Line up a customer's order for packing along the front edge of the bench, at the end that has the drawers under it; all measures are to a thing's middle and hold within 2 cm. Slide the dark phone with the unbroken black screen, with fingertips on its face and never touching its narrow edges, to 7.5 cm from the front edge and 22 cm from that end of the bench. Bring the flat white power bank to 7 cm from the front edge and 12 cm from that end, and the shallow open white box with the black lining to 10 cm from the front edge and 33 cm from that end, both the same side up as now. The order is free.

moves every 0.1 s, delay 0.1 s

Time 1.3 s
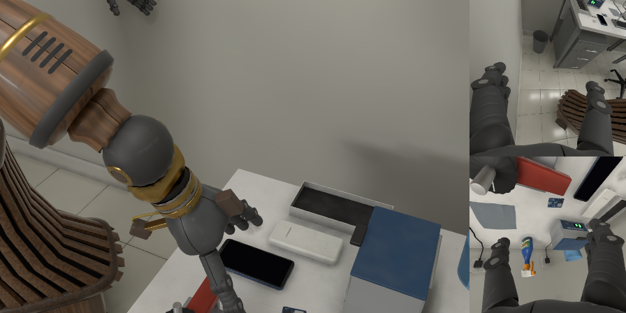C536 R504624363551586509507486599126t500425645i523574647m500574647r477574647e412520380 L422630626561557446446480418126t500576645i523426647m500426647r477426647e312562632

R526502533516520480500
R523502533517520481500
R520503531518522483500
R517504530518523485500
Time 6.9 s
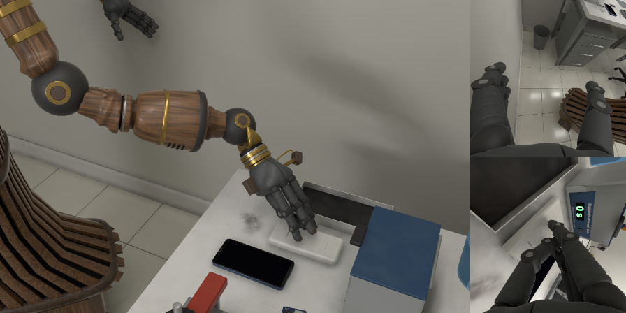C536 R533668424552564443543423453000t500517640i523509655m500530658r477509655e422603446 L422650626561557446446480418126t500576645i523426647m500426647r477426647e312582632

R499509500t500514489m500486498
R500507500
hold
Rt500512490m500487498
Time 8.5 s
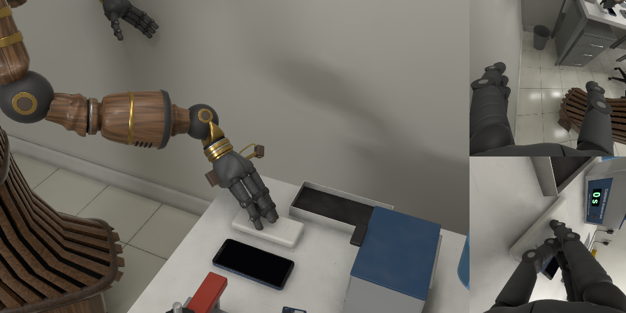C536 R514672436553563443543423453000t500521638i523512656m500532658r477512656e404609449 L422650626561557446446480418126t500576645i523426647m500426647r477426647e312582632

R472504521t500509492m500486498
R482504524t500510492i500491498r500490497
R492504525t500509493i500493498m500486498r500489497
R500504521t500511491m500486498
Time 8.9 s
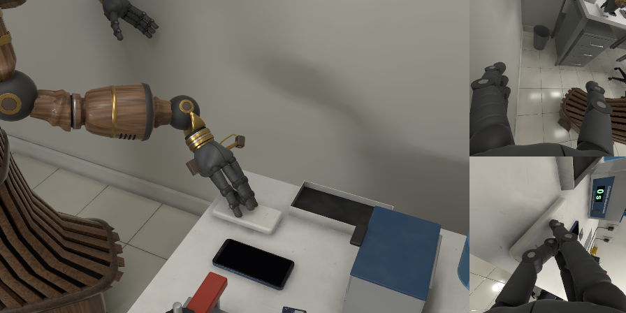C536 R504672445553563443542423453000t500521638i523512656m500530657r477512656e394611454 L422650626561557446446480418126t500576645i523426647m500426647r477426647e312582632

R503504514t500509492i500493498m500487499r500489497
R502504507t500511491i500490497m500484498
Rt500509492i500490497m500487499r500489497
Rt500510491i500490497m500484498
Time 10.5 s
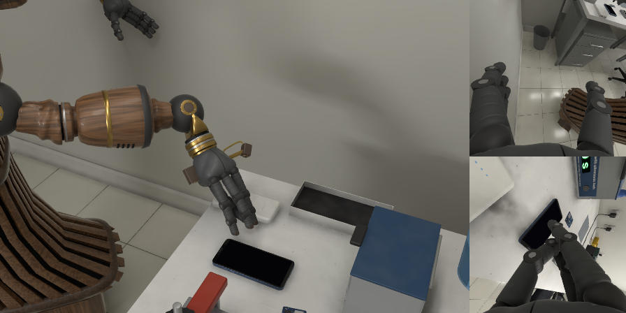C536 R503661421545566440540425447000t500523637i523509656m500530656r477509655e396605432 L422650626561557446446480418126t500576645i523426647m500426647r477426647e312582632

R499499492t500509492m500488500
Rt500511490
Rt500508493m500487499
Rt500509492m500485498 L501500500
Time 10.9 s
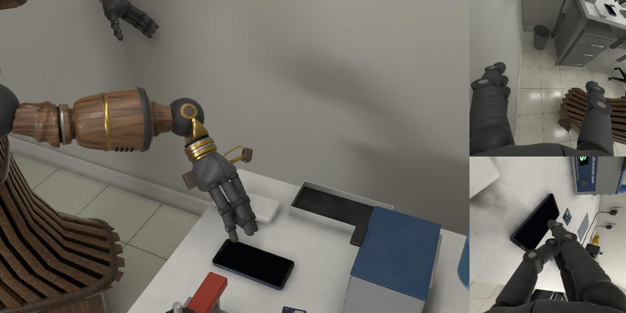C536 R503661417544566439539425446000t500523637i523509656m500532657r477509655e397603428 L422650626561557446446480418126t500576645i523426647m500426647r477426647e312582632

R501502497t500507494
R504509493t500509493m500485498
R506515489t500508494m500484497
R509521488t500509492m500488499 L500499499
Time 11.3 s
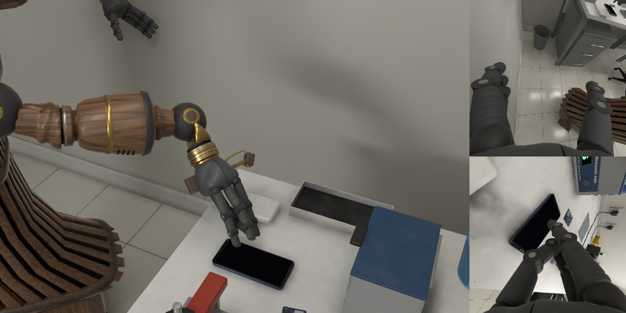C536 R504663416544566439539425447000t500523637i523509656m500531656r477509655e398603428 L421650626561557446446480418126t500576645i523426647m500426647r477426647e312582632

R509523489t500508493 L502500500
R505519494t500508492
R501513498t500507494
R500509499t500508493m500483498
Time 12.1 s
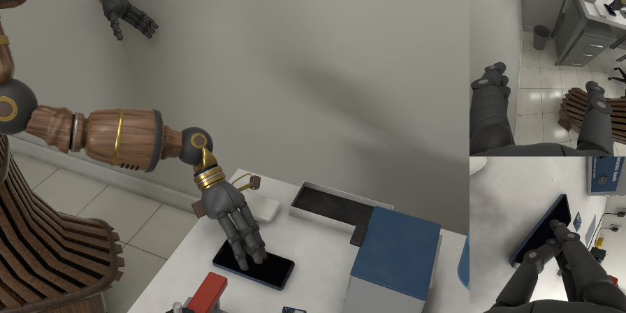C536 R507674411544566439539425447000t500524637i523513656m500532656r477512656e403604433 L421650626561557445446480418126t500576645i523426647m500426647r477426647e312582632

Ri500495499m500487498r500496499
Rt500507495i500494499m500483497
R498503502t500507494m500486498r500495499
R494504508t500508493i500493498m500487499
R488504515t500506494i500494498r500493498
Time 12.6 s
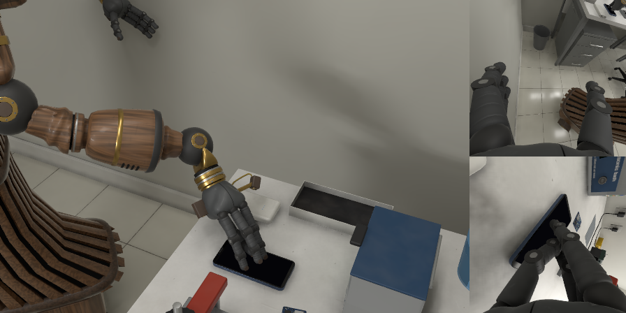C536 R507674412544566439538424447000t500524637i523513656m500532656r477512656e403604433 L422650626561557446446480418126t500576645i523426647m500426647r477426647e312582632

R482503522t500506494i500492498m500487500r500493498
R479503526i500491498r500491498
R479503526r500490498 L500500500
R482503524t500508492i500490498m500483498 L501500500
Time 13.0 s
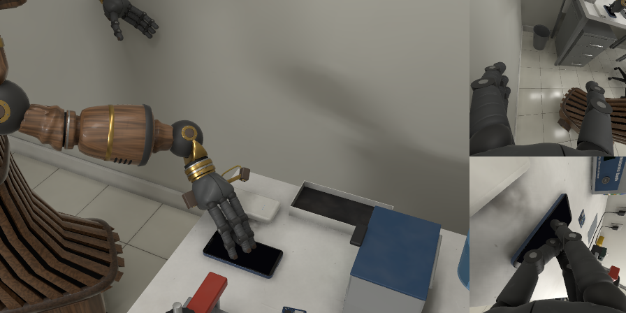C536 R500674420544565439538424447000t500524637i523514656m500533656r477513656e396607437 L422650626561557445446480418126t500576645i523426647m500426647r477426647e312582632

R487504519t500508493i500489497m500486499r500489497
R491504512t500510491i500489497
R494504506t500508493i500488497m500484498
Ri500488497m500487499r500489497
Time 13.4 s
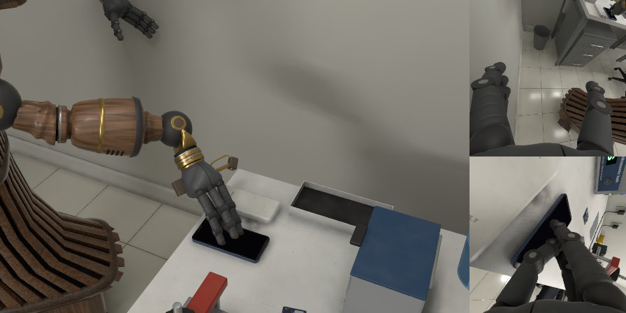C536 R496674428545565439538424447000t500524637i523512656m500532656r477512656e391608442 L422650626561557446446480418126t500576645i523426647m500426647r477426647e312582632

Rt500510491i500488497m500486498r500488497
Rt500507494i500487496m500483497
R497501500t500508494m500487498r500488496
R498493500m500487499r500488496
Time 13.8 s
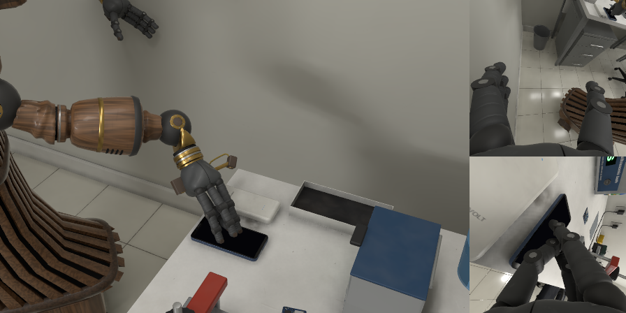C536 R495674429545565439538424447000t500524636i523510656m500531656r477510656e391609442 L422650626561557446446480418126t500576645i523426647m500426647r477426647e312582632

R503485501503501499500t500507494i500489497
R514477503506503495500t500507493r500496499
R524474506510505491500i500506502m500486500r500505502
R533479510513507486500t500506494i500509503m500486499r500507503
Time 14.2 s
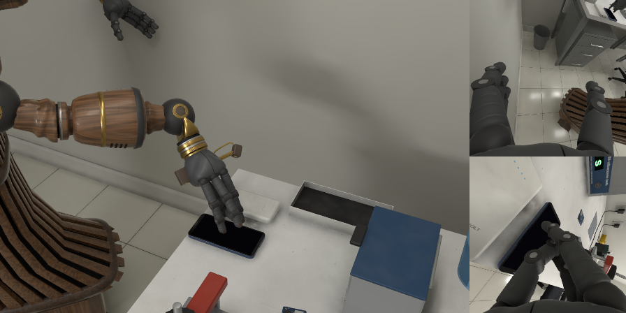C536 R498668429546567441535426443000t500525636i523499652m500533656r477500652e391608439 L422650626561557446446480418126t500576645i523426647m500426647r477426647e312582632

R541484511515508484500i500509503m500482498r500508502 L501500500
R544487511516509483500t500508493i500505501m500486499
R543489511516509483500t500508493m500486498 L501500500
R542492512517509483500t500507494m500487498
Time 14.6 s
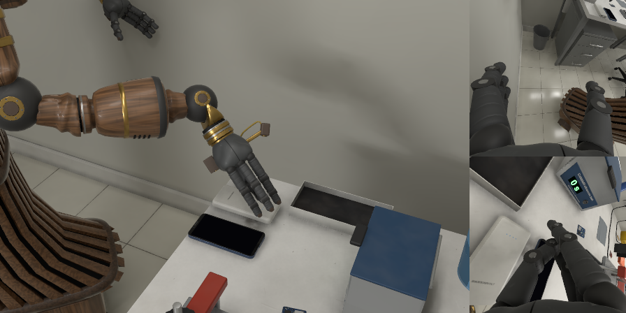C536 R518660435556566450506437423000t500524637i523508655m500532656r477508655e402607440 L422650626561557446446480418126t500576645i523426647m500426647r477426647e312582632

R543494512517508482500t500508494
R543498513516508482500m500487499
R542501513516508483500t500508493 L500500500
R539501513515508484500t500506494
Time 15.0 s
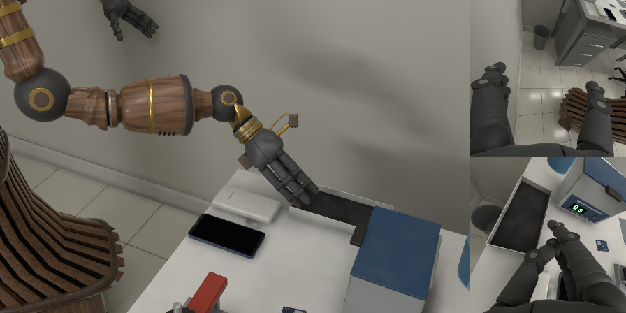C536 R537658440567561458481460410000t500525636i523509655m500532656r477509655e414605445 L422650626561557446446480418126t500576645i523426647m500426647r477426647e312582632

R532501509512507486500t500506494
R522500507509504490500t500506495 L499499500
R513499505506502494500t500508493
R507500503503501497500t500507494 L499500501
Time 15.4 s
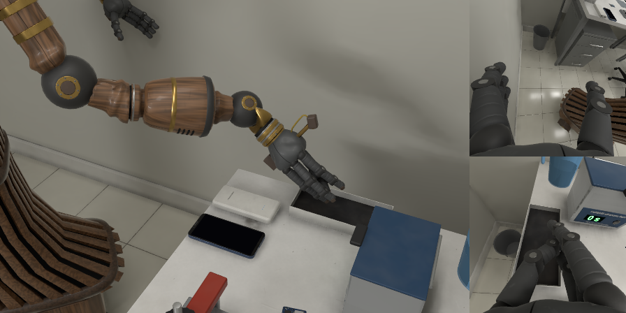C536 R549658443574555461467479408000t500524636i523509655m500532656r477509655e425603451 L422650626561557445446480418126t500576645i523426647m500426647r477426647e312582632

Rt500510492
R500500501t500508494
Rt500507495m500486498
Rt500509492
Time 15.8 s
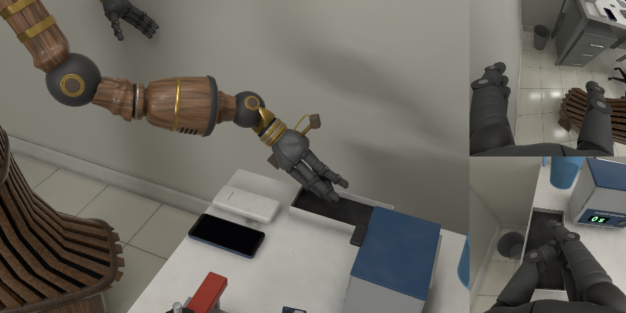C536 R551658444575554462466482408000t500525636i523509655m500533656r477509655e426602453 L422650626561557446446480418126t500576645i523426647m500426647r477426647e312582632

Rt500506495
R498500497t500506494m500486499
R498499496t500506494
Rm500486500
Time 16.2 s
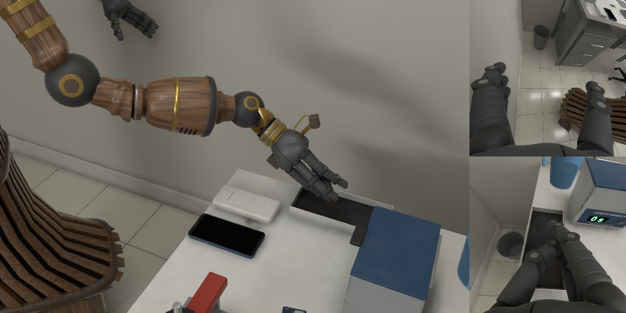C536 R551658444575554462466482408000t500525636i523509655m500533656r477509655e426602452 L422650626561557446446480418126t500576645i523426647m500426647r477426647e312582632

hold
Rm500486499
Rt500506494m500493499
Rt500502498i500505501r500504501
R500500500t500481511i500522502m500509499r500522502
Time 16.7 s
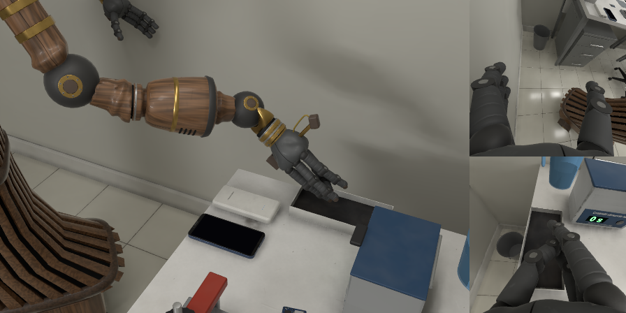C536 R551658444575554462466482408000t500525636i523509655m500533656r477509655e426602452 L422650626561557446446480418126t500576645i523426647m500426647r477426647e312582632

Rt500448520i500544499m500531496r500542499
Rt500416513i500553493m500544490r500550494
R499499500t500411498i500546490m500533492r500544491
R500500499i500528491m500519493
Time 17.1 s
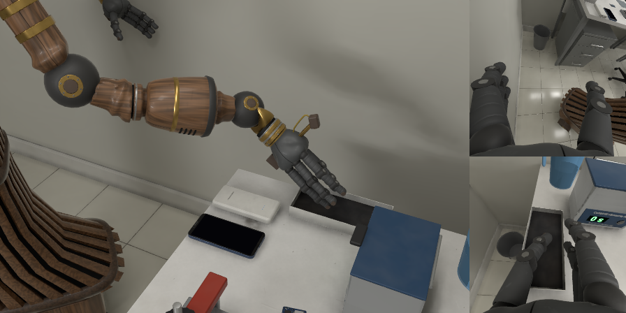C536 R551658444575554462466482408056t500485654i523546656m500559653r477544656e426602452 L421650626561557446446480418126t500576645i523426647m500426647r477426647e312582632

Rt500464489r500516494
Rt500486494m500505498
Rt500496498i500501499m500500499r500503498
R501502499t500508500i500492499m500491499r500492499
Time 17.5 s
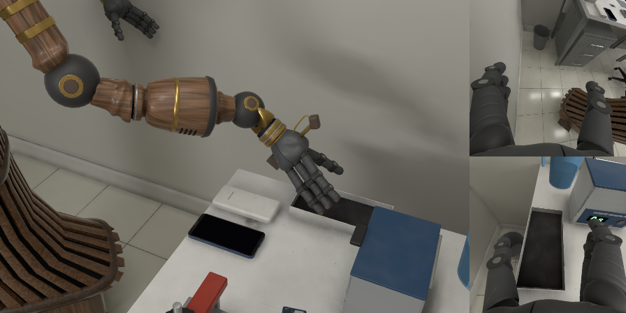C536 R551658444575554462466482408126t500425646i523573647m500575648r477572648e426602452 L422650626561557445446480418126t500576645i523426647m500426647r477426647e312582632

R505507497t500508502i500499500m500497500r500499500
R509513496t500510504i500496502m500495501r500496502
R512518495t500501499i500496500m500497499r500496500
R510518496t500503498i500497499m500491499r500497499
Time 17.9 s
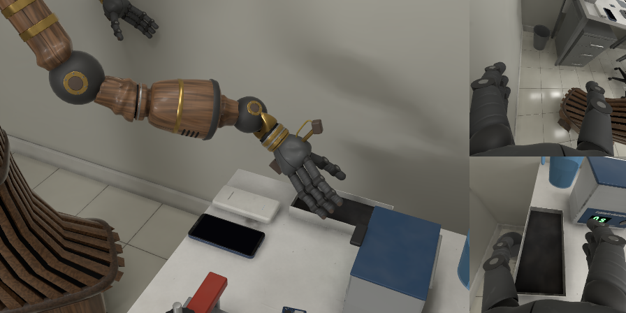C536 R553661442575554462466482408123t500431647i523570647m500572647r477570647e430601453 L422650626561557446446480418126t500576645i523426647m500426647r477426647e312582632

R507515497t500503498i500501499m500500499r500501499
R504512497t500509502i500496501m500497501r500496501
R502509498t500500499i500497500m500497500r500497500
R501505499t500501498m500496499
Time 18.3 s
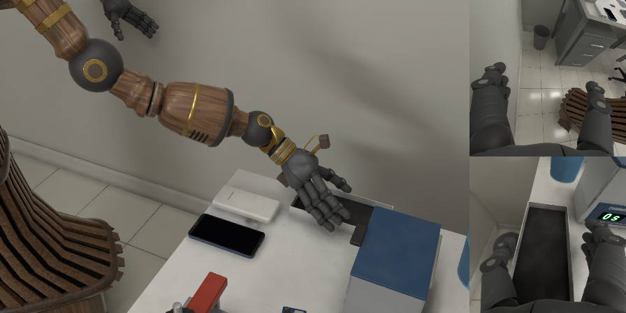C536 R557668441575554462466482408114t500434646i523567647m500566647r477567647e438596457 L422650626561557446446480418126t500576645i523426647m500426647r477426647e312582632

Rt500499498i500498499m500498499r500498499
R500499499t500505500i500498500m500499500r500498500
R501500501t500517502i500492501m500492502r500492501
Rt500504501i500499500m500497501r500499500
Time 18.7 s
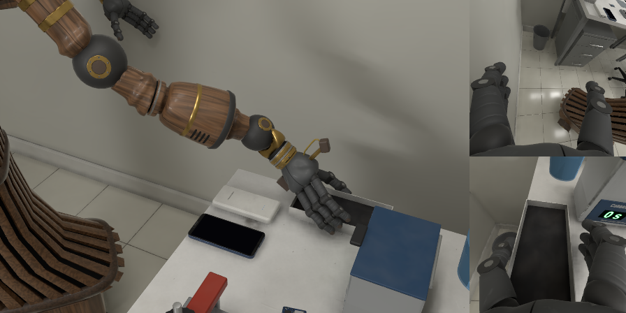C536 R557670440575554462466482408108t500437645i523562647m500562647r477562647e439595457 L422650626561557446446480418126t500576645i523426647m500426647r477426647e312582632

R500500501t500496499i500502499m500502499r500502499
Rt500493498i500503499m500503499r500503499
Rt500503498i500493499m500494499r500493499
R499500499t500510500i500489500m500489500r500489500
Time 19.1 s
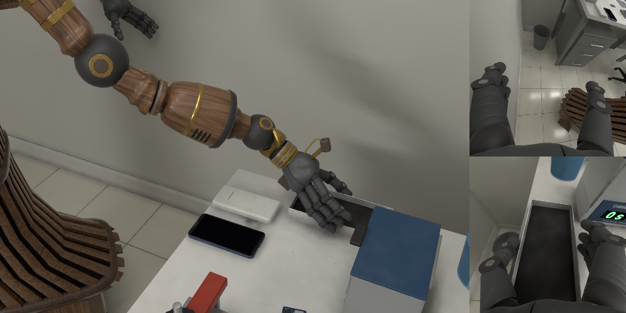C536 R557670441575554462466482408101t500441646i523560647m500560647r477561647e440595458 L422650626561557446446480418126t500576645i523426647m500426647r477426647e312582632

R499501498t500510500i500489500m500490500r500489500
Ri500499500m500499500r500499500
Rt500514501i500497501m500497501r500495501
Rt500524499i500492501m500492501r500489501
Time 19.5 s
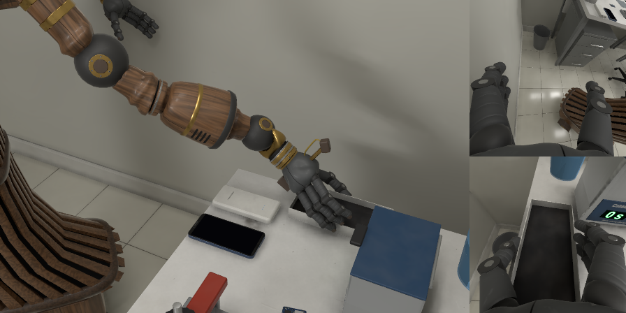C536 R557670440575554462466482408087t500446645i523551647m500551647r477553647e440595458 L422650626561557446446480418126t500576645i523426647m500426647r477426647e312582632

Rt500523499i500490501m500490501r500486501
R499498500t500522497i500489499m500489499r500479500
R500494499i500492499m500492499r500474500
R501490499t500515498r500478500 L501500500
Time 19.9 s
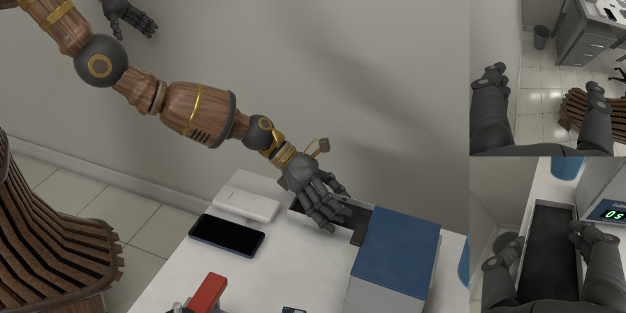C536 R557670441575554462466482408069t500456646i523542648m500542648r477558646e439595458 L421650626561557446446480418126t500576645i523426647m500426647r477426647e312582632

R501484499t500509499i500501500m500501500r500481501
R500480500t500505499i500504500m500504500r500483500
R499482500t500503499i500506500m500506500r500485500
R500486501t500502500i500506500m500506500r500487501
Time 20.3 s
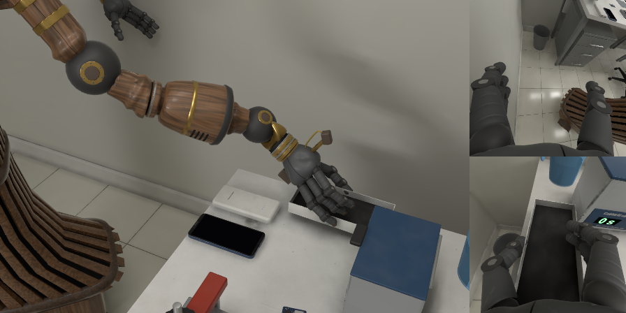C536 R557664440575554462466482408067t500455645i523539647m500539647r477558646e435597455 L422650626561557445446480418126t500576645i523426647m500426647r477426647e312582632

R500492501t500502500i500505500m500505500r500489501
R500496501t500502500i500504500m500504500r500490501
Rt500502500r500491501
R499499500t500502500i500502500m500502500r500492501
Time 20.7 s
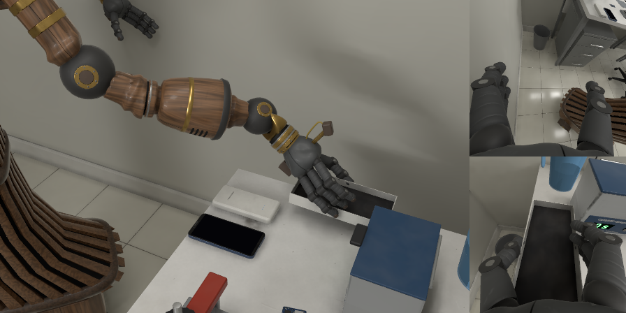C536 R557660441575554462466482408078t500450645i523545647m500545647r477555646e433598453 L422650626561557446446480418126t500576645i523426647m500426647r477426647e312582632

Ri500502500m500502500 L499499500
R500500500r500493500
R499500501t500504500 L500500501
R491499505t500506500i500499500m500499500r500490500
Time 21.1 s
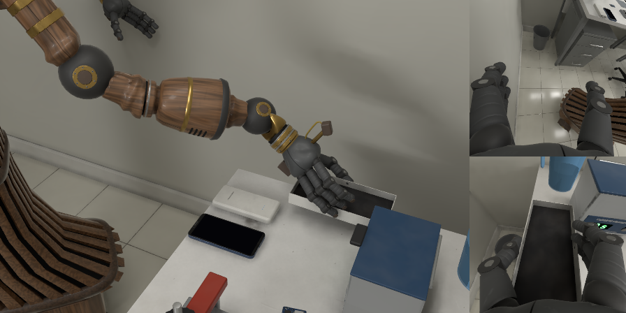C536 R557660440575554462466482408081t500449645i523547647m500547647r477554646e433598453 L422650626561557446446480418126t500576645i523426647m500426647r477426647e312582632

R481498510t500508500i500497500m500497500r500489501
R469498514t500509500
R461497516
R455498511t500508500r500491500
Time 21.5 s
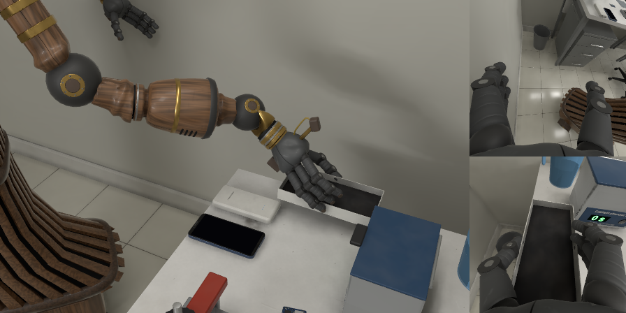C536 R551659444575554462466482408080t500449645i523546647m500546647r477554646e424603452 L422650626561557446446480418126t500576645i523426647m500426647r477426647e312582632

R453498502t500506500i500501500m500501500
R454500488t500505500r500492500
R458500476t500504500i500502500m500502500
R464501467t500503500r500493501
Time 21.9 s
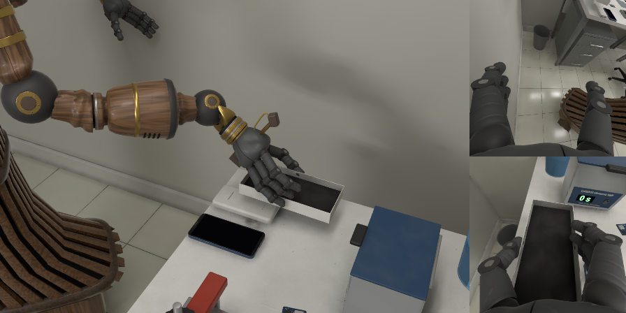C536 R529659446575554462466482408079t500449645i523546647m500546647r477554646e404608446 L422650626561557445446480418126t500576645i523426647m500426647r477426647e312582632

R469502462i500502500m500502500
R470502460
R470502459 L500499500
R471502458t500505501i500499500m500499500r500491501
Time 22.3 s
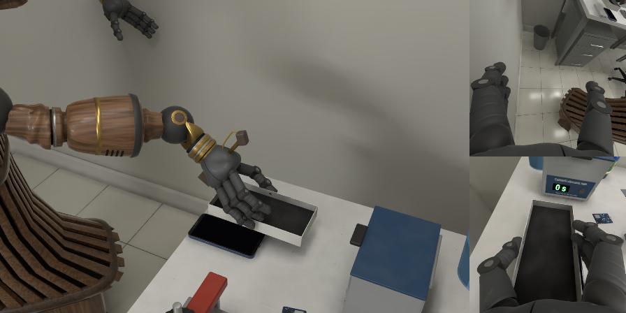C536 R513660430575554462466483407081t500449645i523547647m500547647r477554646e391604428 L421650626561557446446480418126t500576645i523426647m500426647r477426647e311582632

R471502458t500507501r500490501
R471502459t500508500i500498500m500498500r500490500
R471503460t500509500r500490500
R472505462i500498500
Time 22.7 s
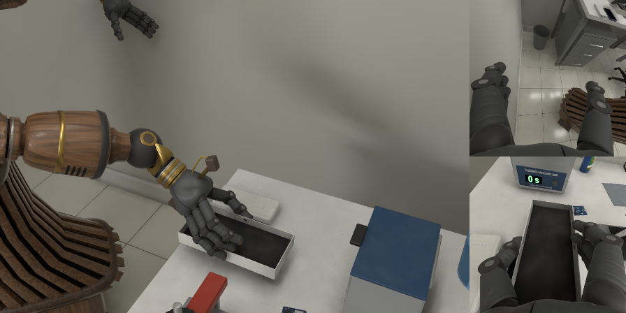C536 R500661411575554462466483408080t500449645i523547647m500547647r477554647e382592409 L422650626561557445446480418126t500576645i523426647m500426647r477426647e312582632

R476508467i500499500r500491501 L499500500
R485514479t500506500
R494519491i500501500r500492501
R498516498t500505500m500501500r500492500
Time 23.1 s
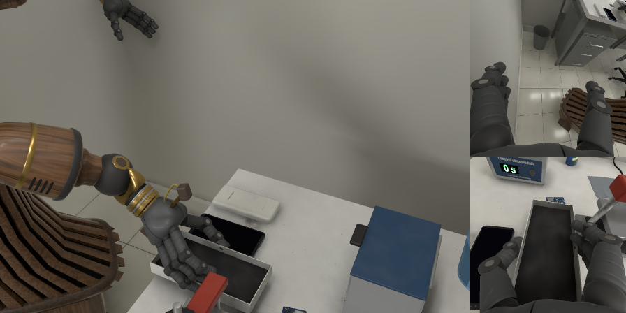C536 R490664398575554462466483408079t500450645i523545647m500546647r477555646e378584401 L422650626561557446446480418126t500576645i523426647m500426647r477426647e312582632

R499510500t500504500
Ri500501500
R499501500
Rt500504500i500501500
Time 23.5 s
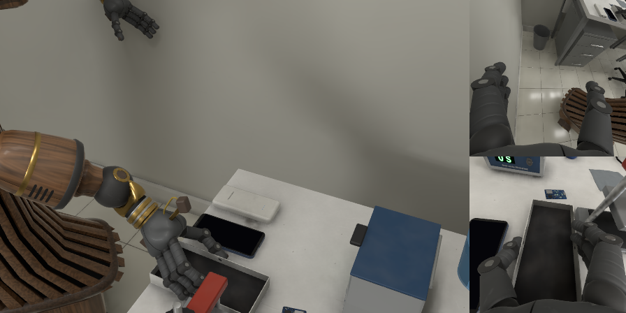C536 R489670397575554462466482408080t500449645i523546647m500546647r477554646e378587404 L422651626561557445446480418126t500576645i523426647m500426647r477426647e312582632

R500500501m500501500r500493501
R502500502t500503500r500495501
R502499501t500501500m500501500r500499500
R500498500t500499500r500501500
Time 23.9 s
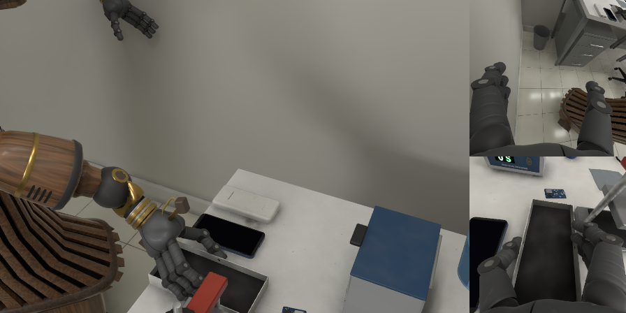C536 R489670397575554462466482408080t500449645i523547647m500547647r477555646e378588405 L422650626561557446446480418126t500576645i523426647m500426647r477426647e312582632

R499497499t500498500i500502500m500502500r500502500
R499496499t500496500i500504500m500504500r500503500
R499490500t500495500i500506500m500506500r500504500
R498482500t500493500i500510500m500509500r500506500
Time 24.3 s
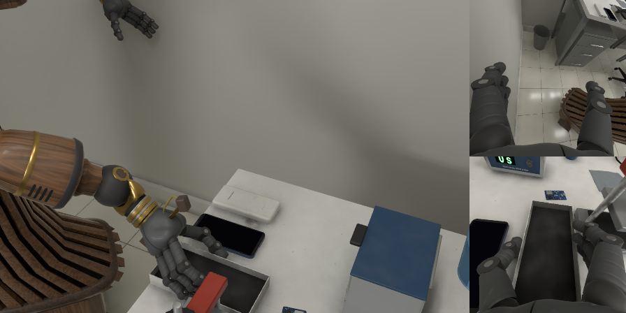C536 R489669397575554462466482408083t500447645i523548647m500548647r477557646e378587404 L422650626561557446446480418126t500576645i523426647m500426647r477426647e312582632

R494472502r500502500
R487466505r500498500
R478466510
R471469514 L499499499
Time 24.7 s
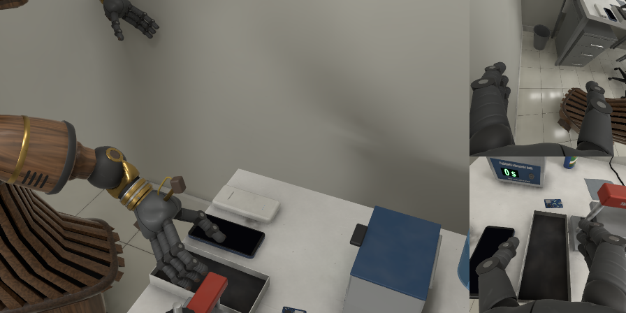C536 R487658399575554462466482408098t500441645i523557647m500557647r477560646e378576394 L422651626561557446446480418126t500576645i523426647m500426647r477426647e312582632

R472473514
R476477511
R483484508
R489490505
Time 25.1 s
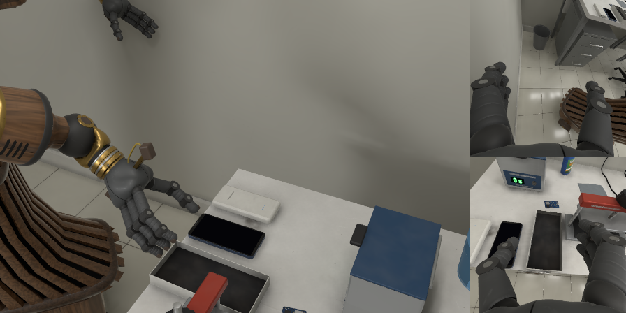C536 R474645405575554462466483408099t500440645i523558647m500557647r477558646e377561385 L422650626561557446446480418126t500576645i523426647m500426647r477426647e312582632

R494494502
hold
hold
hold
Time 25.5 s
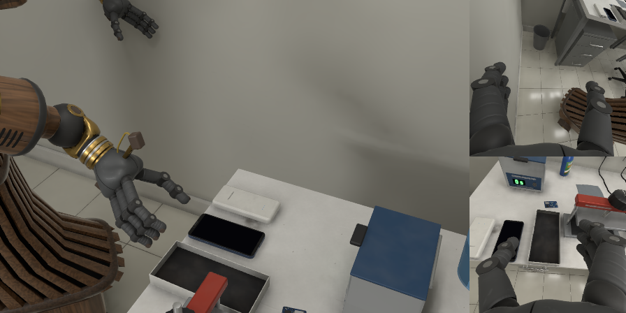C536 R471642406575554462466482408099t500440645i523558647m500557647r477558646e379557383 L422650626561557446446480418126t500576645i523426647m500426647r477426647e312582632

hold
R500500501
R501500502
hold
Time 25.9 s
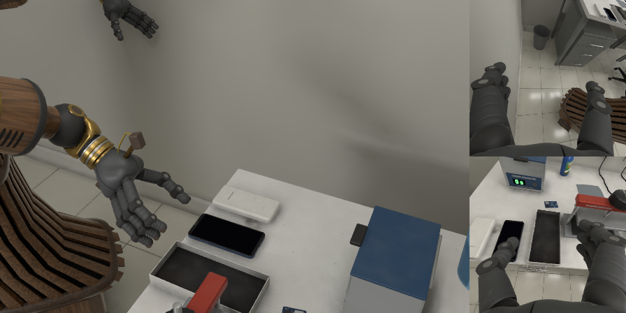C536 R471643406575554462466482408099t500440645i523558647m500557647r477558646e378557383 L422650626561557446446480418126t500576645i523426647m500426647r477426647e312582632

hold
hold
L500499500
R499500500
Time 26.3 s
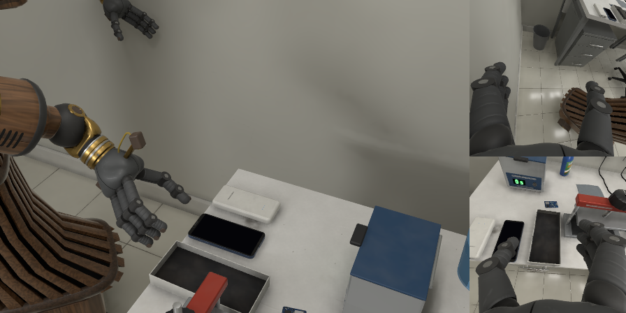C536 R471643406575554462466482408099t500440645i523558647m500557647r477558646e378558383 L422650626561557445446480418126t500576645i523426647m500426647r477426647e312582632

R500500500 L500500501
R501500501
hold
hold
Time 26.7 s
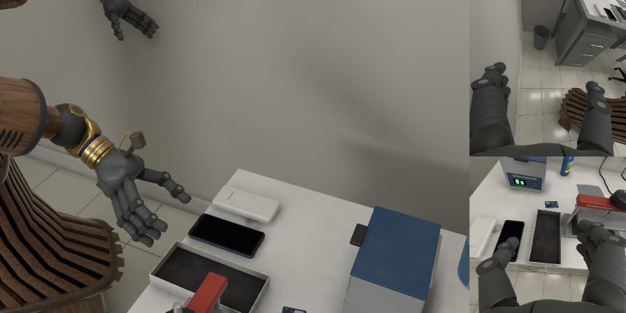C536 R472643406575554462466482408099t500440645i523558647m500557647r477558646e377558383 L422650626561557446446480418126t500576645i523426647m500426647r477426647e312582632

hold
hold
hold
hold
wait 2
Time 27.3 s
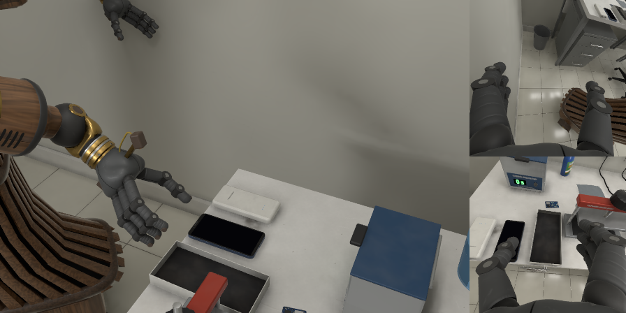C536 R472643407575554462466482408099t500440645i523558647m500557647r477558646e378558384 L422650626561557446446480418126t500576645i523426647m500426647r477426647e312582632

hold
